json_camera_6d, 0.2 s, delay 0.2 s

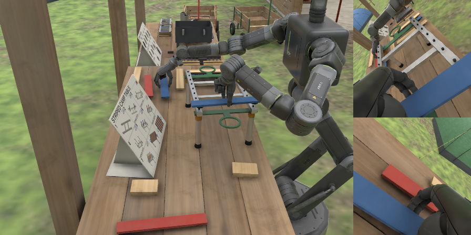R -73 -189 2067, -1 86 50, -100 3 -7, 40, tips 15 19 124, 23 74 125, 6 74 125, -10 43 56, -22 42 51. L 210 -72 1465, 1 85 52, 8 52 -85, 40, tips 15 -19 124, 24 -74 125, 6 -74 125, -10 -43 56, -22 -41 51. Base. Camera 1717, -1 -86 -51
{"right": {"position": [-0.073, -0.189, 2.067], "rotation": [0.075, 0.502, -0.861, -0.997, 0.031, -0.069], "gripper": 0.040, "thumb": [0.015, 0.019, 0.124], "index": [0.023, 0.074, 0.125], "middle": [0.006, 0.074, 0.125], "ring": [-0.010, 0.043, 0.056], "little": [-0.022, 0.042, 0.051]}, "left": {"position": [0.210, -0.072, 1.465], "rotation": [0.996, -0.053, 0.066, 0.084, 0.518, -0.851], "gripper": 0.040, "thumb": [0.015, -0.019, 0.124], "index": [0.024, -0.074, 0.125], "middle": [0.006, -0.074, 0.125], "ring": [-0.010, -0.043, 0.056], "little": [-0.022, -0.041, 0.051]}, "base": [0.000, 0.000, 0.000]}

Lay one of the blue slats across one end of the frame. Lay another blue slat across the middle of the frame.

{"right": {"position": [-0.073, -0.189, 2.067], "rotation": [0.075, 0.503, -0.861, -0.997, 0.030, -0.069], "gripper": 0.025, "thumb": [0.016, 0.036, 0.121], "index": [0.023, 0.065, 0.124], "middle": [0.006, 0.066, 0.123], "ring": [-0.010, 0.044, 0.056], "little": [-0.021, 0.041, 0.052]}, "left": {"position": [0.210, -0.071, 1.468], "rotation": [0.996, -0.054, 0.066, 0.085, 0.521, -0.849], "gripper": 0.025, "thumb": [0.016, -0.036, 0.121], "index": [0.023, -0.065, 0.123], "middle": [0.006, -0.065, 0.123], "ring": [-0.010, -0.042, 0.056], "little": [-0.021, -0.041, 0.051]}, "base": [0.000, 0.000, 0.000]}
